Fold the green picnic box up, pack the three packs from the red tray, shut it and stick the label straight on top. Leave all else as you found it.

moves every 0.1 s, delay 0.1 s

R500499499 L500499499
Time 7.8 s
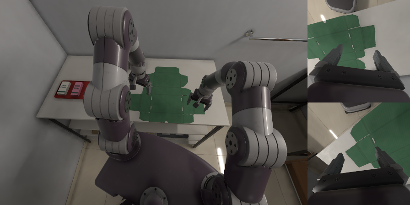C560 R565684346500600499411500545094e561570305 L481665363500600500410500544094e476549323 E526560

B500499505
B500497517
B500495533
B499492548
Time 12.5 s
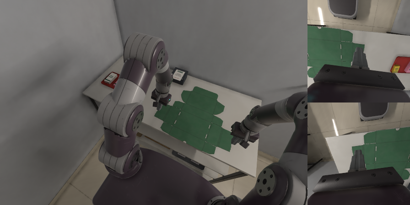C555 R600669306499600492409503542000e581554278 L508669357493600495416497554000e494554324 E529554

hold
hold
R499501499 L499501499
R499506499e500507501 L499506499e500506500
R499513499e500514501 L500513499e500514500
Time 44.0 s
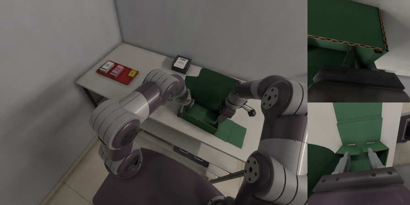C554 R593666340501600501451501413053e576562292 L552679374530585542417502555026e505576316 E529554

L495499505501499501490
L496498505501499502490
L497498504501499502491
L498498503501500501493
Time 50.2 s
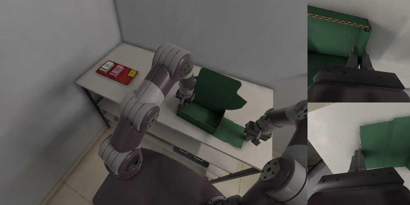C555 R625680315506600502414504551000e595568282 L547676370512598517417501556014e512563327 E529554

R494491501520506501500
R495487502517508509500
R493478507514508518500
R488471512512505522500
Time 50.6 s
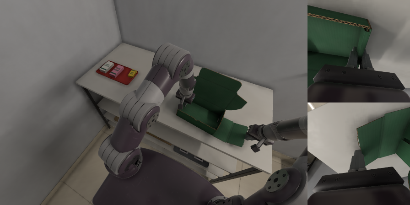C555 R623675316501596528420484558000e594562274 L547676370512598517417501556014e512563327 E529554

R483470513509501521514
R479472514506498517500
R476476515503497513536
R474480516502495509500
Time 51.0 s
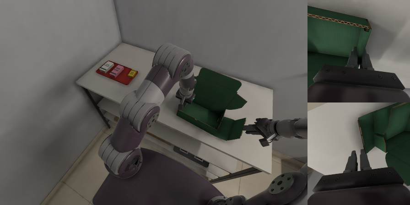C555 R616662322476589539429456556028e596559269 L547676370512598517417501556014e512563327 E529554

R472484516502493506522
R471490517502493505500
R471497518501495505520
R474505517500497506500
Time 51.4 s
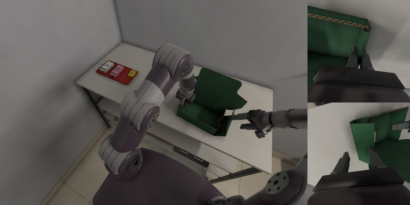C555 R605657330464585538429449548072e592558272 L547676370512598517417501556014e512563327 E529554

R477510514500498506500
R480513510501499504500
R482511507502500502491
R484508505501500500500
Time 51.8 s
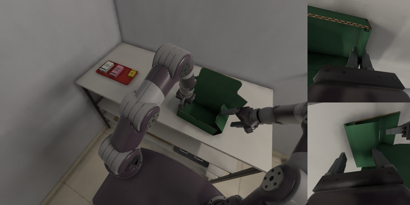C555 R595661335457582537432443546078e591562277 L547676370512598517417501556014e512563327 E529554

R486506505499500498488
R489504506498500496500
R491502505497500496493
R495503504496500493500
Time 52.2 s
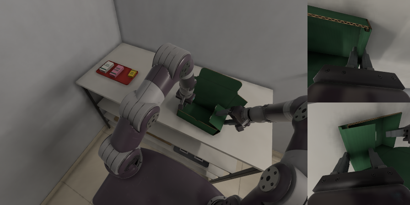C555 R590663338460584536430446547052e588562280 L547676370512598517417501556013e512563327 E529554

R500506503493500489500
R501510502491500485500
R500513501489501482500
R499514501489501481500
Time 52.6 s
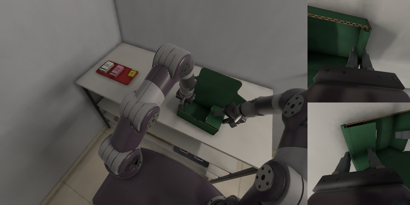C555 R590667339475593526422465552052e583561283 L547676370512598517417501556013e512563327 E529554

R499514501489501480496
R501513502494501480500
R504512503501501481496
R505512504508501484500
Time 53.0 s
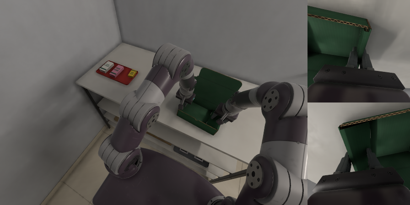C555 R590673340504599515417495556044e575562289 L547676370512598517417501556014e512563327 E529554

R506511505512500488496
R505509505513500491500
R504507505514500492500
R504505503513500492492
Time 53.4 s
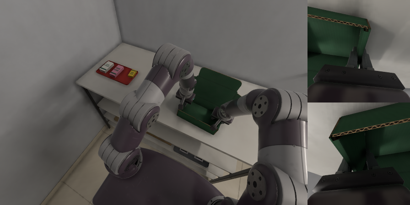C555 R593677343521593531417500556041e570565288 L547676370512598517417501556014e512564327 E529554

R506503501511500493500
R505501501508501495490
R506499499504501497500
R506499498501501498490
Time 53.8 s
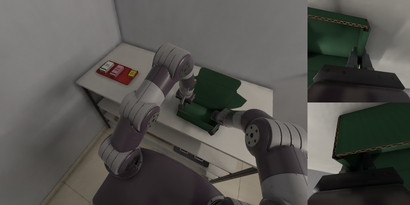C555 R595678344528585544417498555028e567576276 L547676370512598517417501555014e512564328 E529554

R506498497500501498490
R505498497499501498490
R503498498499501498490
R502498499499501498491
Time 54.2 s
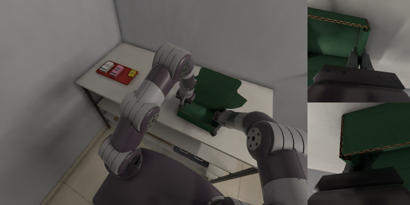C555 R596678343528585545417498555016e567576273 L547676370512598517417501555014e512564327 E529554

R501498499499501499492
R500498500500501499493
R500499500500501499494
R500498500500501500494
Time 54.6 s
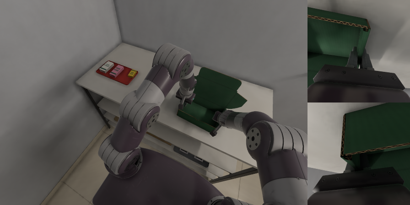C555 R597678343529585544417500556013e567576273 L547676370512598517417501555014e512563327 E529554

R500498500
hold
hold
R500503500500501500509
R500507500
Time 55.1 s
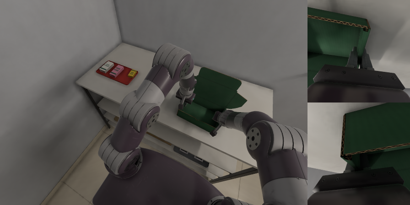C555 R597678343529585544417500556013e567576274 L547676370512598517417501555014e512563327 E529554

R500510499
R500511499
R500512499
R500512499
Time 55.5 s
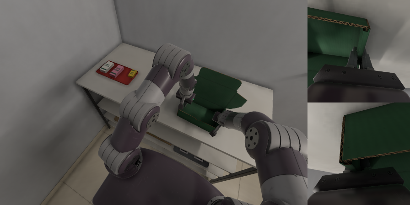C555 R597679343529585544417500555015e567578275 L547676370512598517417501555014e513564328 E529554

R500512499
hold
hold
hold
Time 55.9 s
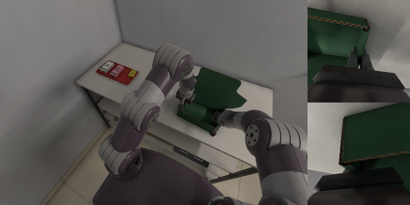C555 R597680343528586542417500556014e568577276 L547676370512598517417501555014e513564328 E529554

hold
R501509500
R501507500
R501505500
R501503500
R501500500
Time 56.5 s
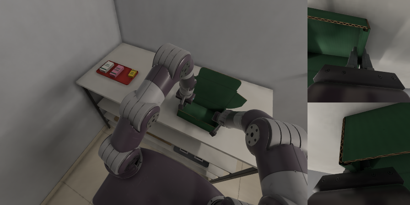C555 R597680343528586542417500556014e568577276 L547676370512598517417501555014e513564328 E529554

R501497500503501498510
R501494501503500498508
R500493500501500499500
R499492498496500503500
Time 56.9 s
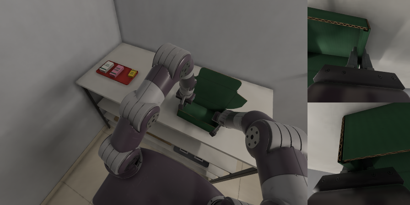C555 R596679342529586543417500556023e567577274 L547676370512598517417501556014e512563327 E529554

R496493494491500506500
R496495493489500507500
R496496493489500507500
R497496492489501507500
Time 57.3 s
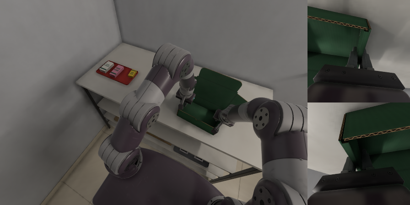C555 R595676341522592533417500556022e570566284 L547676370512598517417501556013e512563327 E529554

R497496490489501507500
R495496492491500507489
R495498497495499504500
hold
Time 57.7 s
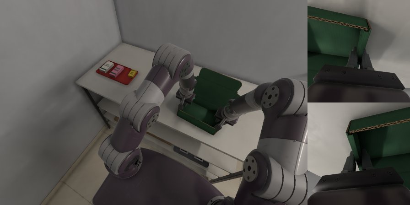C555 R593675337512598518418500557014e574560291 L547676369512598517417501556013e512563327 E529554

hold
hold
hold
R500498499 L500498499
R500494499e501495501 L500493499e501494501
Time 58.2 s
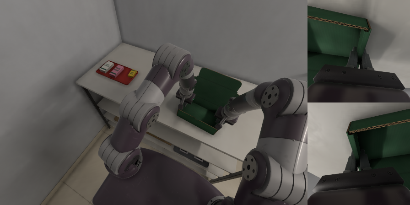C555 R593675337511598517417500556014e574561291 L547676370512598517417501556013e512563327 E529554

R499486499e501487502 L500485499e501487501
R499479500e500481501 L500479499e500481501
R499474499e499478499 L499475499e499478499
R499474499e500477498 L500474499e499478499
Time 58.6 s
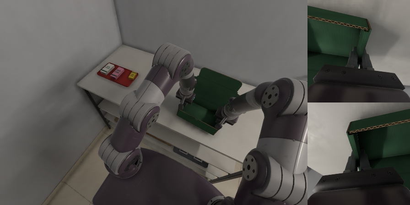C555 R593674337511598517417500556014e574562291 L547675370512598517417501556013e512564327 E529554

R499478499e500480500 L500477499e500480500
R500480500e500482501 L500479499e500481501
R500479500e500481501 L500480499e500481501
R499479499e500481501 L500479499e500481501
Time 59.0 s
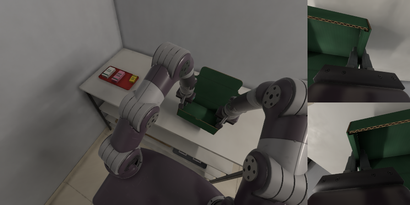C555 R593673337511598517417500556014e574561290 L547674370512598517417501556013e512563326 E529554

R499479499e500481501 L500479499e500481501
R499481499e500482501 L499481499e501482501
R499480500e500482501 L499480499e500482501
R499481500e501482501 L500481499e500482501
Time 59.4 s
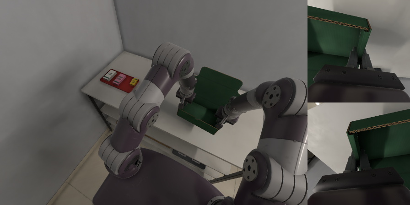C555 R593673337511598517417500556014e574561290 L547674370512598517417501556013e512563326 E529554

R499485499e501485504 L500485499e502485503
R499492499e502492504 L500492499e502491503
hold
hold
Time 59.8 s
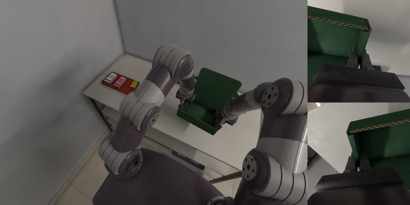C555 R593675337511598517417500556014e574561291 L547676370512598517417501556013e512564327 E529554

hold
hold
hold
B502505501
B507515501
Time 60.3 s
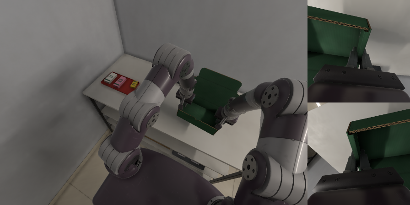C555 R593675337511598517417500556014e574561291 L547676370512598517417501556013e512563327 E529554

B513527501
B519538501
B523546501
B525552501
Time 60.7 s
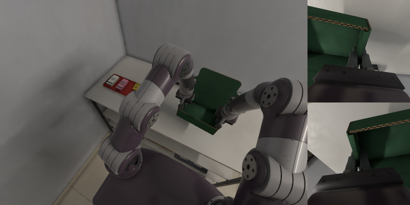C554 R592675339511598517417499556014e573561293 L546676371512598517417500556013e511564329 E529554

B527555501
B527555502
B525551502
B522545501
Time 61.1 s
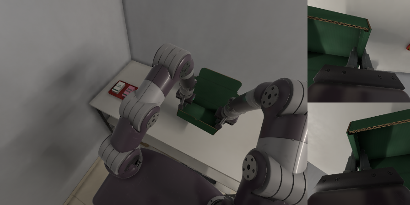C555 R593675337511598517417500556014e574561291 L547676370512598517417501556013e512563327 E529554

B518537501
B512526501
B507514500
hold
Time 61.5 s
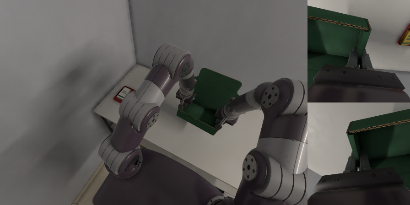C555 R594675336511598516417500556014e575560289 L548676368512598516417501556013e513563325 E529554

R502499497
hold
hold
hold
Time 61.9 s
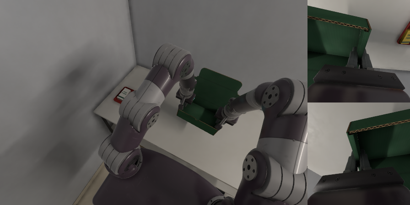C555 R593675337511598517417500556014e573561292 L547676370512598517417500556013e512563327 E529554

hold
hold
hold
R515502484500498500500 L513502481500498500500
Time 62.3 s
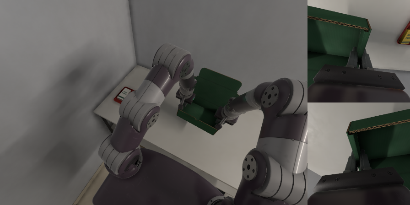C555 R593675337511598517417500556014e574561291 L547676370512598517417501556013e512563327 E529554

R530505470500497500500 L526505465500497500500
R537506463500496500500 L532505458500496500500
R537506463500496500500 L532505457500496500500
R535509464500496499500 L531508458500496500500
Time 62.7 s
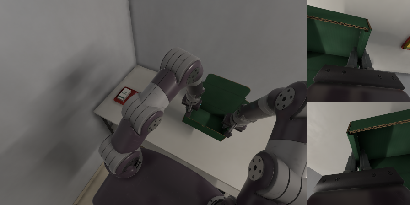C555 R603677328510598518415499553014e582560287 L556678358511598517415501552013e519564321 E529554

R532515466500496499500 L528513462500496499500
R525527473499497500500 L522525470500497499500
R517538481 L516537479
R508546489 L508546489
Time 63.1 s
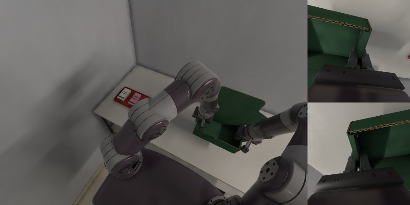C555 R617684315509598518412499548014e593565282 L568685342510598518412500547014e529569313 E529554

R501546495500500499500 L502546497
R498534498 L499534500
R497517499 L498517500
R498507499 L498507499
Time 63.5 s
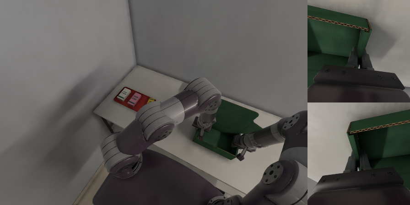C555 R619703312509598518412499548014e596582282 L570704339510598518412500547013e536584313 E529554

R498503499 L499503499
R499501500
hold
hold
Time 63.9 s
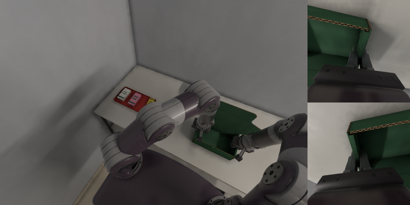C555 R619705312509598518412499548014e597584282 L571706339510598518412501547013e537587314 E529554

R498500500500500500516 L499498500500500500516
R498497499 L499496500
R498489499 L498488499
R499479499500497499510 L497478498
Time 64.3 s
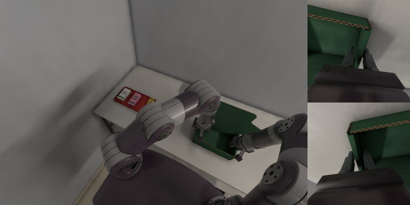C555 R619704312509598518412499548030e596584282 L571705339510598518412500547029e536586314 E529554

R497468497498485497500 L492460497
R497461495497473495500 L484447499500499500500
R500460491497468494500 L468454510501499499500
R505463487496466494500e497469484 L452470522e480480504
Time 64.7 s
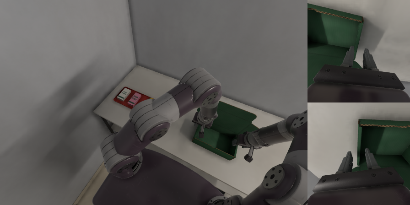C555 R619690311509598518403505522040e594572280 L566687340511598519412501547029e530572312 E529554

R511471484496466494500e501478483 L445487529497500502500e482487509
R517481482496466494500 L442497532493500504500
R523487477496466493500 L441500534491500504500
R527489473496466493500 L442500534492499504500
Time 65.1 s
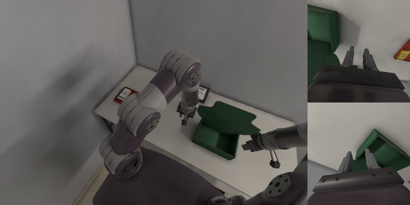C555 R625680304509598518405514471040e594563272 L543682353508599513412501547029e517563320 E529554

R528490471496466494500 L442500533
R530490470496466493500 L441499534500500502540
R530490470496466493500 L441500535501500501540
R528491473497469494500 L442500536502499500540
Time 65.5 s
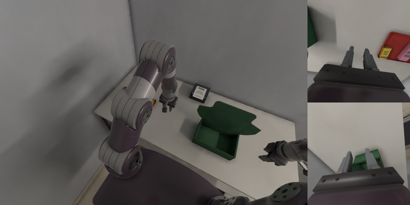C555 R638676292509598518434520428040e598562262 L519682367506600508411501546047e502563332 E529554

R517494483498481496500 L442500536503499500521
R506497493499493498500 L442500537504500499500
L442500536504500499500
L442500536504499499500
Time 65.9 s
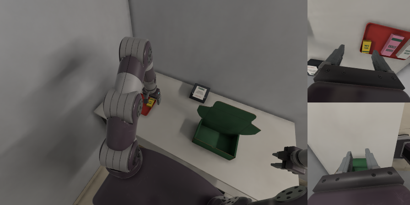C555 R644674286509598518454520414040e600562257 L495682383508599512411502546083e485565340 E529554

L443500536505499499500
L442500536505500499500
L443499536504500499500
L443500536504499499500
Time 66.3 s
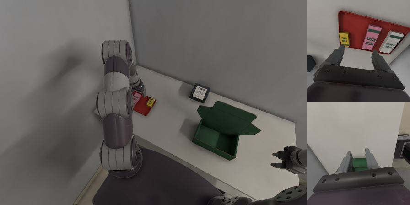C555 R644674286509598518454520414040e601562257 L471682399510598518411501546083e470570345 E529554

L443502536505499498500
L445506535505499498500
L458522526505499499500
L472536518505500499500
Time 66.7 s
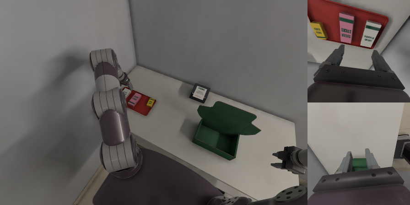C555 R644674286509598518454520414040e601562257 L448685414514596523411502545083e455580350 E529554

L485528509
R500500499 L493513503
hold
hold
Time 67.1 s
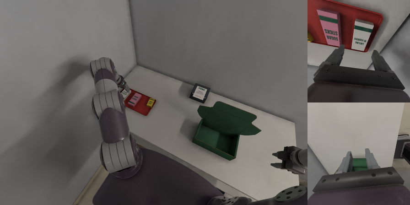C555 R644674286509598518454520414040e601562256 L443695418515595526411501545083e450593352 E529554

L500499499
hold
L499501499
L498509498500502500500
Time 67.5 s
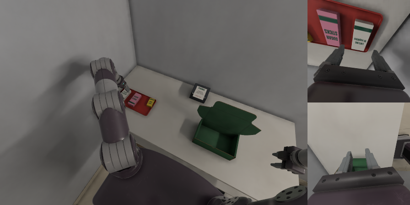C555 R644674286509598518453520414040e601562257 L443695418514595526411501545083e450593353 E529554

L498519497500503500500
L498525497
L499526498501501500500
L500520499
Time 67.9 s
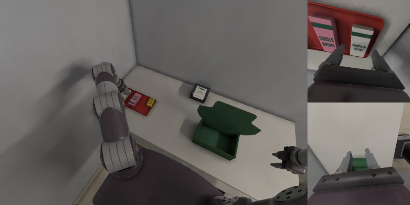C555 R644674286509598518453520414040e601562257 L442704417515595526412501548083e449599354 E529554

L501513499
L501506499
hold
hold
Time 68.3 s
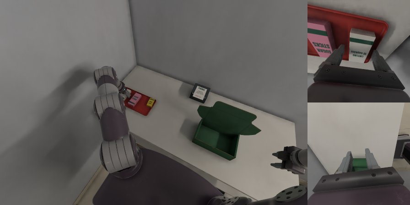C555 R644674286509598518453520414040e601562256 L442710417515595526412501548083e448605354 E529554

L499498499500500500469
hold
L500499499
hold
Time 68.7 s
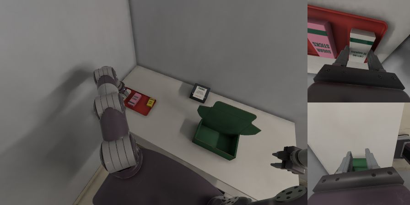C555 R644674286509598518453520414040e601562257 L442709417515595526412501548054e448605354 E529554

hold
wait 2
L500471499
L502444497
L512437490499500501500
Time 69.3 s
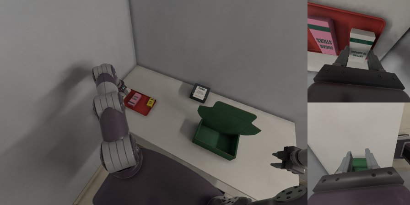C555 R644674286509598518453520414040e601562256 L442702417515595526412500548054e449601353 E529554

L525446481497500502500
L539466472496500502500
L550484466496500501500
L554495463496500501500
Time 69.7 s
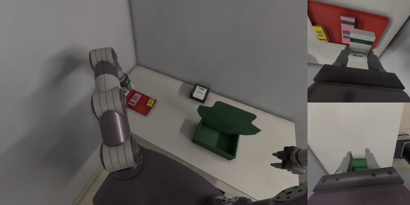C555 R644674286509598518453520414040e601562257 L455683409512596523412500548054e456578348 E529554

L555499461497500501500
L555500461497500501500
L555499461496500501500
L556499461496500501500
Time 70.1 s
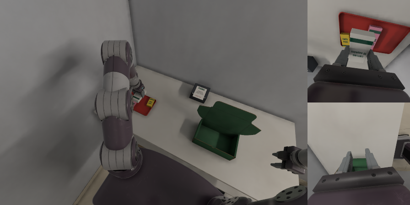C555 R644674286509598518453520414040e601562257 L478683393510598519412499548054e470568343 E529554

L555500461496500501500
L554501462496500501500
L555500462497500501500
L555499462498500500500
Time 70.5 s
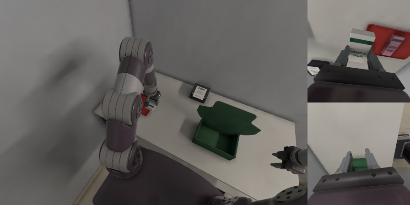C555 R644674286509598518453520414040e601562257 L502683377507599515412499547054e486564338 E529554

L555499462
L555499463
L555500463
L556500464501500499500
